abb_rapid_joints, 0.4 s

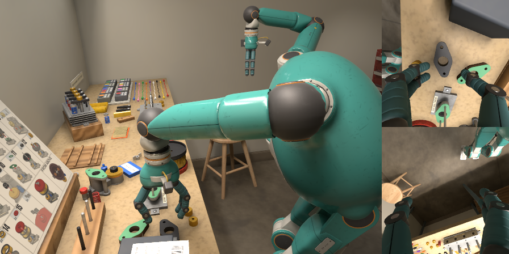R joints 103 135 -53 132 128 -101 -60, 247 -401 1081, 0 0 -100, 0 100 0, 126, tips 0 -75 146, 12 74 147, -12 74 147. L joints 105 114 -92 117 -79 75 57, 378 454 907, 0 0 -100, 84 54 0, 59, tips 0 39 145, 12 -37 147, -12 -38 146. Torso joints 416. Base. Camera 125 1020 1374, 27 -89 -37, -96 -26 -6
T_ROB_R: MoveAbsJ [103.1,134.7,-53.3,131.7,127.9,-101.4,-60.3], vmax, fine, tool0;
T_ROB_R: g_MoveTo 126.1;
T_ROB_R: Set_thumb [0.0,-74.9,145.6];
T_ROB_R: Set_index [11.5,73.6,146.7];
T_ROB_R: Set_middle [-11.5,73.6,146.7];
T_ROB_L: MoveAbsJ [105.1,114.2,-91.8,117.4,-78.5,75.5,57.1], vmax, fine, tool0;
T_ROB_L: g_MoveTo 59.3;
T_ROB_L: Set_thumb [0.0,38.8,145.5];
T_ROB_L: Set_index [11.5,-37.4,146.7];
T_ROB_L: Set_middle [-11.5,-37.7,146.4];
Set_torso [416.0];
Set_base [0.0,0.0,0.0];

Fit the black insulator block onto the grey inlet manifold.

T_ROB_L: MoveAbsJ [103.7,115.6,-91.9,120.1,-79.7,73.8,65.8], vmax, fine, tool0;
T_ROB_L: g_MoveTo 58.9;
T_ROB_L: Set_thumb [0.0,39.5,145.1];
T_ROB_L: Set_index [11.5,-37.1,146.3];
T_ROB_L: Set_middle [-11.5,-38.2,146.3];
Set_base [0.1,0.0,0.0];
